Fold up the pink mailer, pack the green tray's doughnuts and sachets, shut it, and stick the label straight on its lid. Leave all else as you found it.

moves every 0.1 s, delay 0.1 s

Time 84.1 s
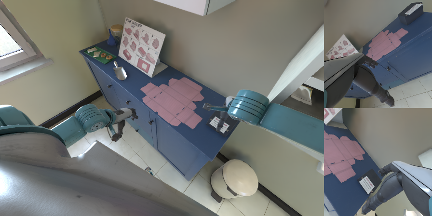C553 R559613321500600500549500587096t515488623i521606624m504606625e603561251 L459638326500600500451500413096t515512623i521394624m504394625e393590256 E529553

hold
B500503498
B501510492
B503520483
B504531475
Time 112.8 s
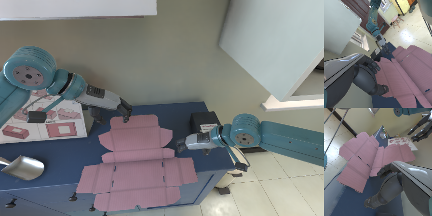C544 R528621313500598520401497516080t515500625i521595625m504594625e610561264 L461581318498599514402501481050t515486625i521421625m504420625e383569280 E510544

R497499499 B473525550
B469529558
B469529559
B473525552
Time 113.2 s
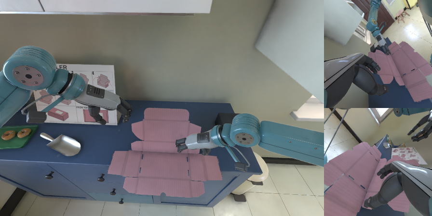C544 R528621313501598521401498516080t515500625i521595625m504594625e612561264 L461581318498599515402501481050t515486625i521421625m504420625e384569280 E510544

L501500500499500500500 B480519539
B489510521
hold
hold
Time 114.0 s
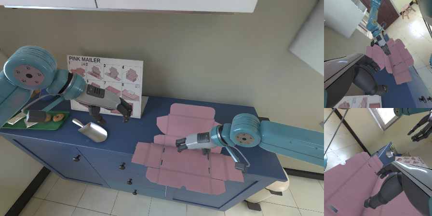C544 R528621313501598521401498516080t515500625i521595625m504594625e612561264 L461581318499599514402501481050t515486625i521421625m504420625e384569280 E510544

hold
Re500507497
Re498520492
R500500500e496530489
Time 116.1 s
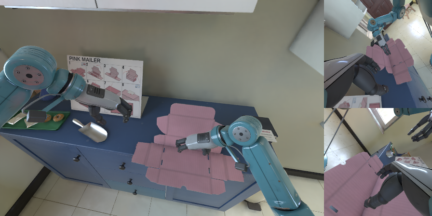C544 R528621313501598521401497516080t515500625i521595625m504594625e581606246 L461581318499599514402501481050t515486625i521421625m504420625e384569280 E510544

R509539519 L522538491513510500500
R507540514500501500500 L527546488516512501500
R502530505 L526545488516511501500
R500522500 L526545488516511500500
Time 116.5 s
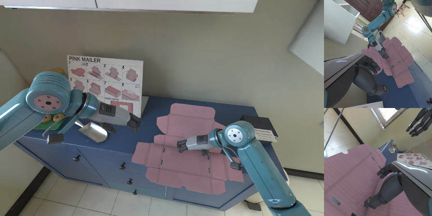C544 R531636318501598520402497518080t515500625i521595625m504594625e580607244 L471598314501594534400502497050t515486625i521421625m504420625e386579275 E510544

R500516500 L526546489516512500500
R502515500 L527547490516512500500
L526546489516511500500
Rt502504501i500499501 L523541480516508500500
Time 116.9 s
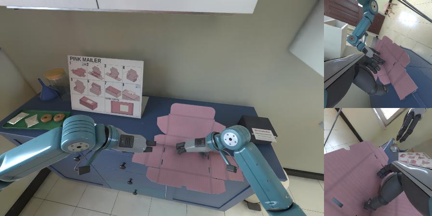C544 R530637319502598522402498518083t514497624i521595625m504594625e580607245 L483618310509584554401501514050t515486625i521421625m504420625e390591266 E510544

L521536470516504499500
Rt502505501 L520532462516501498500
L519530460516500497500
Rt503505501 L518529459516500497500
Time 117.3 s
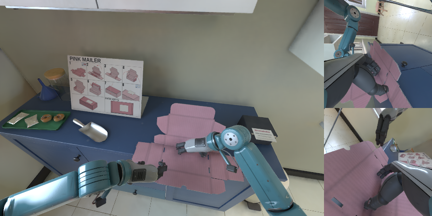C544 R530637319502598522402498518082t514497624i521595625m504594625e580607245 L492631296513569572402500518050t515486625i521421625m504420625e394601245 E510544

Rt503506501i501499500 L519529461515500498500
L523531470511500499500
Rt503507501 L528533482507500499500
L530531495
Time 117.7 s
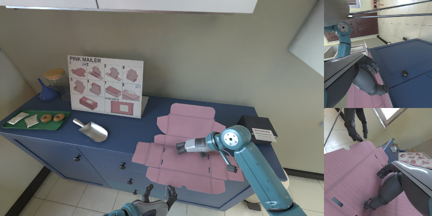C544 R530637319502598522402498518082t514497624i521595625m504594625e580607245 L500642283515556582402500518050t515486625i521421625m504420625e405607222 E510544

Rt503507501i500498501 L528525505501500500500
R502515500i500497501 L520512518
Rt503507501 L510498525
Rt504508501 L503489516
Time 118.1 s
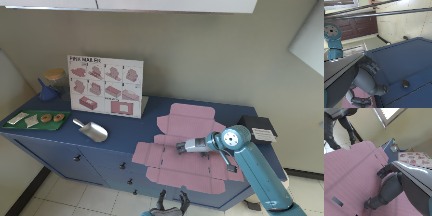C544 R530637319502598522402498518082t514498624i521595625m504594625e580607245 L510650286515554583402500517050t515486625i521421625m504420625e414611226 E510544

L500486503498500500500
Ri500497500 L499482498491500501500e496500513
Rt504509501 L499480499485500503500
Ri500496500 L500479500487501502500
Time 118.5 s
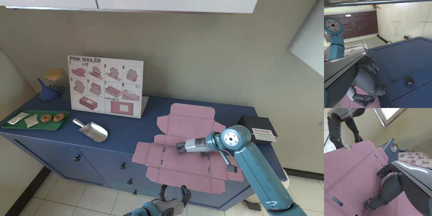C544 R530637319502598522402498518082t515498624i521595625m504594625e580607245 L510643288514561578401500517050t515486625i521421625m505420625e413612232 E510544

L501478502493501501500
Rt504510502 L502477507496500500500
Ri500495501 L503478512496499500500m498499500
Rt505511501 L504479517496499500500m498498500
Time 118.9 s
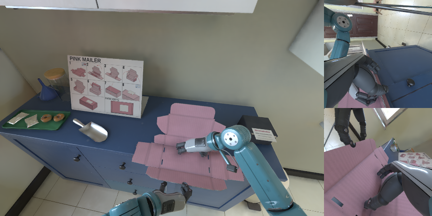C544 R530637319502598522402498518082t514497624i521595625m504594625e580607245 L510634289512570570402499518050t515486625i521421625m505422625e415612240 E510544

Rt505511501 L505481521496499500500m497498500
Rt505511501 L505484524500499499500
Rt505512501i500494501 L505489527504500498500
L505495529500499499500m498498500
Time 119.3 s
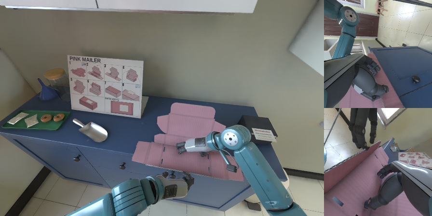C544 R530637319503598522402498518082t514498624i520596625m504594625e580607245 L511628297512571569402499519050t515486625i521421625m504422625e418613248 E510544

Rt506512502 L506498529493499500500
Ri502493502 L506503529491499501500m498497500
L504511526490499502500
Ri503493501 L503513521491499501500m499498501
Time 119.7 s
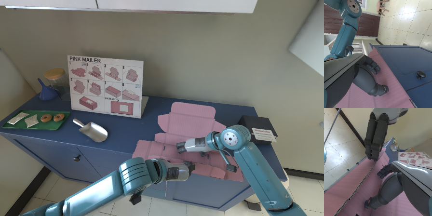C544 R530637320503597522402499518081t514499624i519595626m504594625e580607245 L513629305511578562402500519050t515486625i521421625m503421624e422611260 E510544

Rt504508501i503497500 L501511515493499501500m500498502
Rt502510501i502495501m500497501 L500508510496499501500
Rt502516501i501491501m500495500 Lm501501500
Rt502517501i501490501m500495500
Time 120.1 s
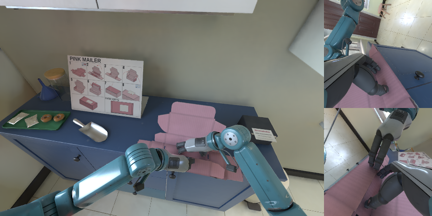C544 R531637320502597522402498519080t513499624i520594626m504592625e580607245 L514631309511583555402500518051t515486625i521421625m503419626e423610263 E510544

Rt502515501i501492501m500498500 Lm502502499
Rt503512501i502494501m500501500 Li500500501
Rt503509500i502495500m500502500
Rt503507500i502497500m500503500
Rt503506501
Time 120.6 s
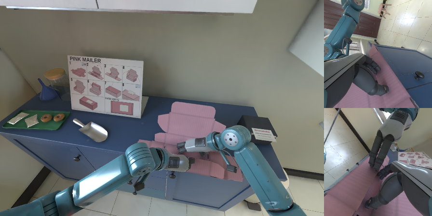C544 R531637319502597522402498519079t512498624i519594625m504592625e580607245 L514631309511583555402501519050t515486625i521421626m504420625e423610263 E510544

Rt503505501m500502500 Li500499500m501501500
Rt503504501i502498501 L499506505
Rt503504501m500501500 L498502500502499501500t499499499
Rt503503501 L497496494504499500500
Ri502499500m500501500 L496492486505499500500
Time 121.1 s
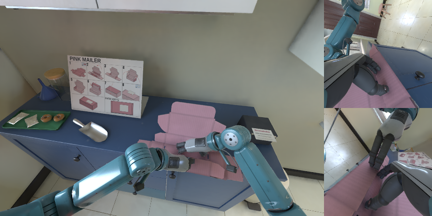C544 R530637319502598522402498518080t513498624i519594625m504593625e580607245 L514630308511581557402501518050t515485624i522421626m504420625e422611261 E510544

Ri502500500 L496491480504500500500
L496492477495500501500t500500501
L496492477486500503500m500501500
L497490482484500503500m499500500
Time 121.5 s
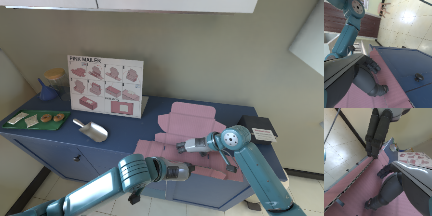C544 R530637319502598522402498518081t513498624i519593625m504594625e580607245 L512625297510584553402500518050t515485624i521421626m505421625e422612258 E510544

L496488489486498502500e511501505
L487489504485491497500e501501499
L476491518483484491500e488499493
L470492525482481488500e481498491
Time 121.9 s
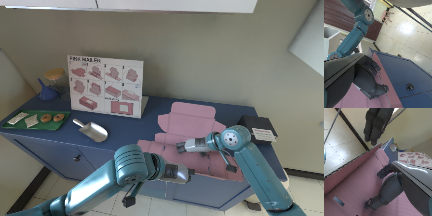C544 R530637319502598522402498519081t513498624i519594625m504594625e580607245 L507621296508593536401505509049t515485625i521421626m504421625e422612258 E510544

L470492526483480488500
L470493526483480488500
L470494526483480488500
L475498522483480489500
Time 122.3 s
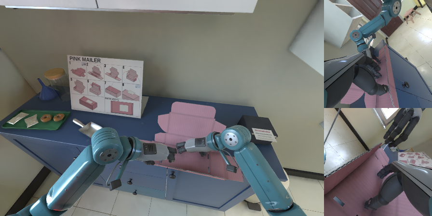C544 R530637319502598522402498518081t513498624i519594625m504594625e580607245 L493617306520597513407523473049t515485625i521421626m504421625e415610254 E510544

L480503519483480489500
L483506516483480488500e504504482
L484507516483480488500
L484508515483480489500
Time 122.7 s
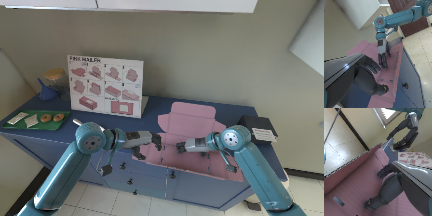C544 R530637319502598522402498518081t513498624i519594625m504594625e580607245 L486619313536593496424527441049t515485625i521421626m504421625e415612248 E510544

L484508515483480489500
L484508515483480488500
L485509514483480489500
L490512512483480489500
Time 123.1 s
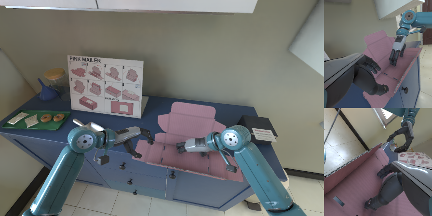C544 R530637319502598522402498518081t513498624i519594625m504594625e580607245 L480621318554583487450520416049t515485625i521421626m504421625e418613242 E510544

L494514510484481489500
L498510506490488493500
L500504503
hold
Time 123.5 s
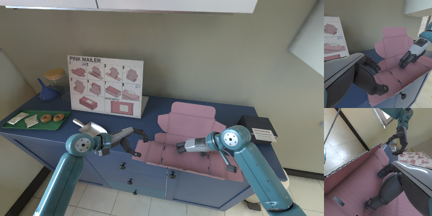C544 R530637319502598522402498518081t513498624i519594625m504594625e580607245 L478625320565574486467510406049t515485625i521421626m504421625e422614239 E510544

hold
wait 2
L501501502
L501501503
hold
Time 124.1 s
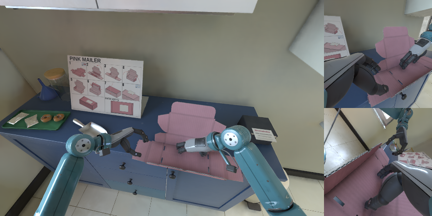C544 R530637319502598522402498518081t513498624i519594625m504594625e580607245 L478625320565575486467511406049t515485625i521421626m504421625e422614239 E510544

hold
hold
L500509504492491495500e500500495
L500515506486484491500e499500491
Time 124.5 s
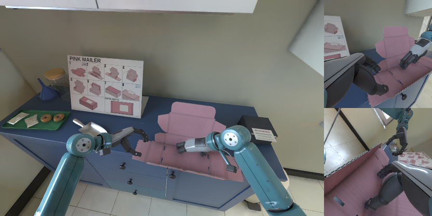C544 R530637319502598522402498518081t513498624i519594625m504594625e580607245 L478626321567573486472507404049t515485625i521421626m504421625e422614239 E510544

L501512504490488493500e499500493
hold
hold
L500501502
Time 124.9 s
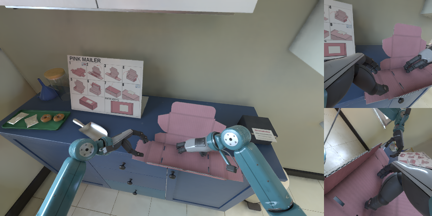C544 R530637319502598522402498518081t513498624i519594625m504594625e580607245 L479628322573567487482500402049t515485625i521421626m504421625e422614237 E510544

Lt500501500
Lt500506500i500492499m500496500
Lt499523499i500475495m500482498
Lt499538492i500463489m500467493
Lt498540485i500460483m500461488
Lt499529483i500473486m500468486
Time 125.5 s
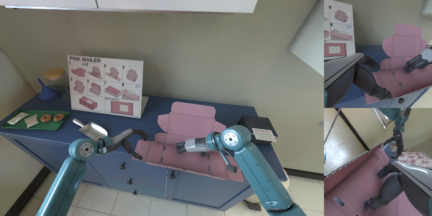C544 R530637319502598522402498518081t513498624i519594625m504594625e580607245 L479628322573567487482501402096t514514622i521390619m504396622e422614237 E510544

Lt500515488m500481489
Lt502506494m500491494
Lt502502497
L502503501
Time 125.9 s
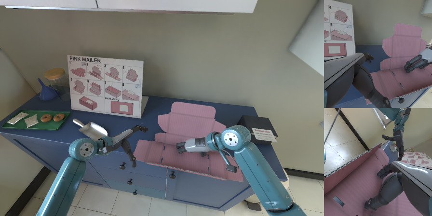C544 R530637319502598522402498518081t513498624i519594625m504594625e580607245 L479628322573567487482501402096t515536607i521370607m504371609e422614237 E510544

L512513503499502500500e502500503
L522523505499503500500e500500508
L524522503e503501507
L521516500
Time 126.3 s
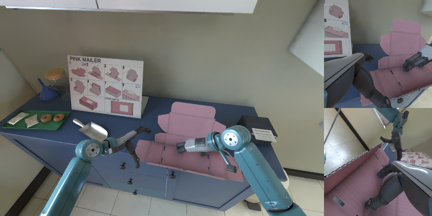C544 R530637319502598522402498518081t513498624i519593625m504594625e580607245 L486635323573567485480500402096t516536606i521370607m504370609e423615239 E510544

L513508500
L505503501
L501501501
hold
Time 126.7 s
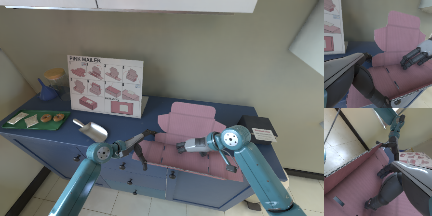C544 R530637319502598522402498518081t513498624i519594625m504594625e580607245 L489637322573567485480500402096t516536606i521370607m504370609e425615239 E510544

L501500501t500497503i500504503m500503503
L504498501t500492508i500509508m500508507e498499502
L507496500t500488510i500513510m500512510e497499503
L507497500t500489508i500499499m500513509e495499503
L508498499500501500500t502491506m500513508e495499503
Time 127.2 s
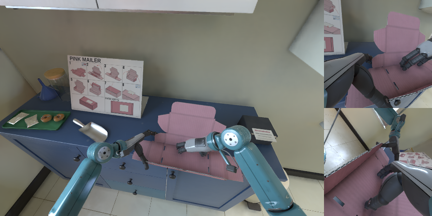C544 R531637319502598522402498518081t513497624i519593625m504594625e581607245 L490636322573567485480500402096t512528614i520377614m504382618e423615240 E510544

L507499499t503502500m500513507
L505499500t504507494m500512504
Lm500512503
L503499500t505488506i500509505m500500499
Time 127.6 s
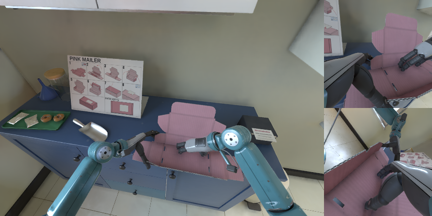C544 R530637319501598522402497518081t512497624i520593625m504594625e581607245 L491635322573567484479500402096t511531612i521373609m504394624e422614241 E510544

L503499500t505474512i500517508m501505500
Lt505463513i499524509m501510500
L504500501i499518506m501514501
Lt501475503i500518506m500518501
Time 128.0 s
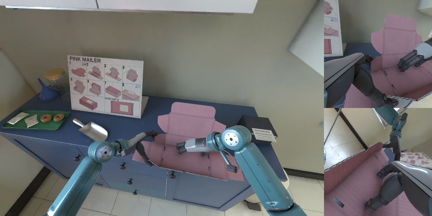C544 R530637319501598522402497518081t512497624i520593625m504594625e580607245 L492634322573567485479500402086t515501624i520395619m504404625e423615241 E510544

L503500501t499479500i500514505m500515500
L503499500t498480499i501515505m500518498
L504499500t499473500i500523507m500518497
L506499500t504469492i500530500m500520496
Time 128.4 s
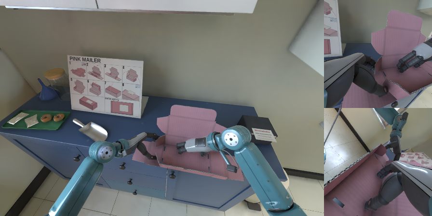C544 R530637319501598522402497518081t512497624i520593625m504594625e580607245 L493634322573567485479500402051t513481625i521408624m504422624e423615240 E510544

L510500500t504480493i500523497m500513498e503501502
L512501499t503498497i500511496m500491502e501501503
L508501499t500520505i501497501m500491504e500500502
Lt499531506i501489502m500490503
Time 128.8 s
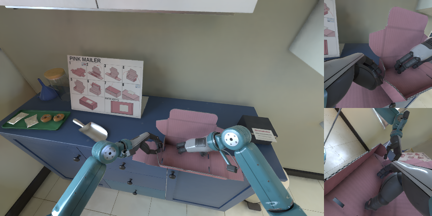C544 R530636319501598522402497518081t512497624i520593625m504594625e580607245 L496633321573567485480501402012t516458619i520433624m504430624e424615241 E510544

L502503499t498539504i501482501m500491501
Lt498543499i501478499m500488500
R500501501500500500500 L500501501500500500500t497540497i500481499
Lt498519497i500486499
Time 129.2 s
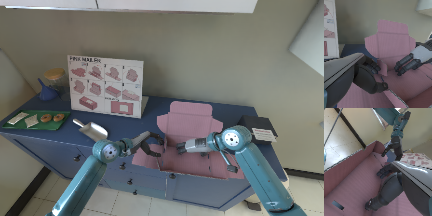C544 R530636319501598522401497517081t512497624i521594625m504594625e581607244 L496633321573567485479500402076t515504623i521411625m504416625e424615241 E510544

L500498503t500493501m500498500
Rt502502500 Lt502485502i500498499
Lt501486502i501502500
Rt502501500i500501500m500501500 Li501505501
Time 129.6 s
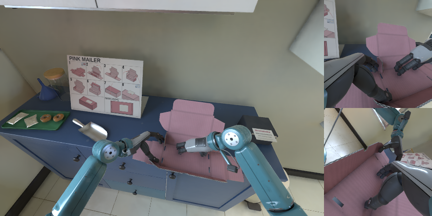C544 R530636319501598522402497517081t513498624i521594625m504594625e580607244 L496632322573567486480501402074t516498624i521404624m504414625e424615241 E510544

R500503500t502502501 Li501506501
R502510499499501501500 L502503498i500507501
R503515499498501501500t502503501 L503505496499501500500i500507501
R503516499t503504501 Li500506501
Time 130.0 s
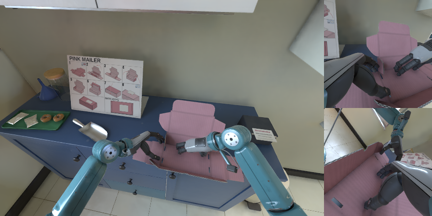C544 R530637319501598522402497518083t513497624i521594625m504594625e581607245 L496633321573567486480501402066t516493625i521410625m504414625e424615241 E510544

R503516499t504505501 L502503500i501505500
Rt505505501 L501502501
Rt506505501
Rt506506501i501499500 L502501501t499502500i500499500m500498500
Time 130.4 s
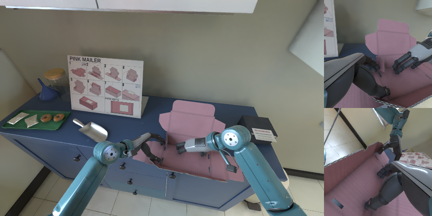C544 R530637319502598522402498518082t512497624i521595625m504594625e581607245 L497633321573567485479500402063t516493625i522416625m504414625e424615241 E510544

Rt507506501 L508501500500498500500i500498500e501500499
L514501498500495500500i500497500e501500498
R503516499t508507501 L516501497500494500500i500497500e503501497
L516501497499494500500e506502496
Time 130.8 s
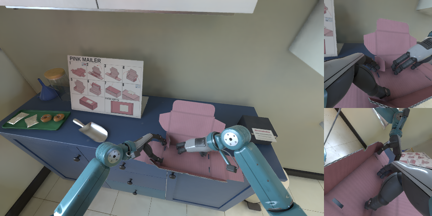C544 R530637319502598522402498518083t513497624i521595625m504594625e581607245 L501634320574567489485500401066t515494625i521413625m504412625e425615240 E510544

Rt508508501i501498500 L515501498499494500500i500498500e509502495
Rt509508501i500497501 L512501499500495500500e508501496
L509501499e503500499
Rt509508502i500496501 L506501500e499500503
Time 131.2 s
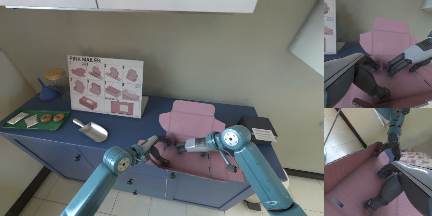C544 R530637319502598522402498518082t513498624i521596625m504594625e581607245 L506634319574567494491500400067t515494625i521412625m504412625e427616239 E510544

Li500499500e498500503
Rt510509502i500495501
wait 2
Rt510510501
Rt511510501i500495501
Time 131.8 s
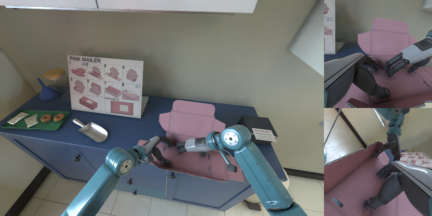C544 R530636319502598522402498518082t514498624i521596626m504594625e581607245 L507634318574567494491500400067t515494625i521412625m504412625e427615239 E510544

hold
Ri500494500
Rt511511501
hold
Ri499493501
Rt512512501 L495500503500501501500
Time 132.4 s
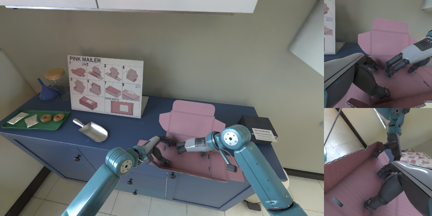C544 R530637319502598522402498518082t514498624i522596625m504594625e581607245 L507634318574567494491500400067t515494625i521412625m504412625e427615239 E510544

L475496508500507501500
Ri499492501 L454492512499512499500
L444486511499509495500
Rt512512501i500493501 L450483507498504493500
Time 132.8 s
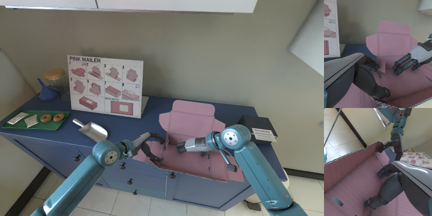C544 R531636319502598522402498517081t515498624i521594625m504594625e581607245 L491630321575565485480500402068t515494625i521411625m504412625e408609246 E510544

L471488503499501495500i500501500
hold
Rt512513501i500493501
hold
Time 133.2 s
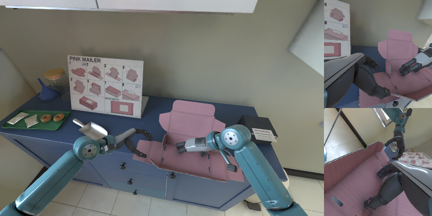C544 R531636319502598522402498517081t515498624i521595625m504594625e581607245 L483627322577562484479501402067t515494625i521412625m504412625e401605246 E510544

hold
Rt512514501 L503513493500500504500
L506523485500500507500
L512520484500500505500
L517511491
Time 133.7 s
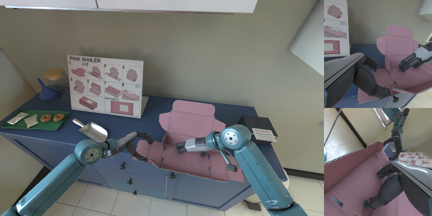C544 R531636319502598522402498517081t515498624i521595625m504594625e581607245 L485632318573566484479499402067t515494625i521412625m504412625e403607242 E510544

Rt513514501 L517504500500500501500
Ri500492501 L514500508
L510498510
Rt513515501 L508497509
